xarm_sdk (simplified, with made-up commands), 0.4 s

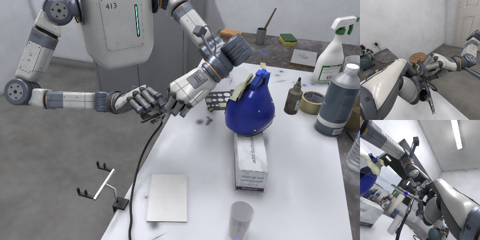R 470 -33 185, 88 37 -30, 25 18 95, 0, tips 15 35 106, 19 55 108, 6 45 63, -10 43 56, -22 42 51. L 466 -15 199, -35 -31 -88, -34 92 -18, 0, tips 21 -43 80, 20 -33 118, 6 -44 75, -10 -40 66, -23 -39 59. Camera 1021 -270 642, -70 36 -62, 46 89 0
right.set_servo_cartesian([469.8, -33.2, 184.6, 107.7, 4.0, 114.1])
right.set_gripper_position(0)
right.move_thumb(14.5, 35.2, 105.7)
right.move_index(18.5, 55.5, 108.4)
right.move_middle(6.3, 44.6, 63.1)
right.move_ring(-9.9, 42.7, 55.7)
right.move_little(-21.8, 41.6, 51.0)
left.set_servo_cartesian([466.3, -15.4, 199.0, -168.3, -25.5, -165.0])
left.set_gripper_position(0)
left.move_thumb(20.6, -43.4, 80.4)
left.move_index(19.9, -33.5, 117.7)
left.move_middle(6.3, -43.6, 74.6)
left.move_ring(-9.7, -39.9, 66.3)
left.move_little(-22.5, -38.9, 59.5)

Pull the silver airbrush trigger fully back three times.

right.set_servo_cartesian([467.5, -27.6, 185.0, 107.9, 4.2, 114.5])
right.move_thumb(19.7, 55.1, 92.8)
right.move_index(23.2, 35.8, 94.0)
right.move_middle(6.3, 44.1, 63.6)
right.move_ring(-10.2, 42.5, 55.8)
right.move_little(-21.5, 41.6, 51.1)
left.set_servo_cartesian([467.3, -24.7, 199.8, -167.9, -25.4, -165.0])
left.move_thumb(20.7, -44.5, 80.0)
left.move_index(15.0, -56.6, 126.7)
left.move_ring(-9.7, -39.9, 66.2)
left.move_little(-22.3, -38.6, 59.4)
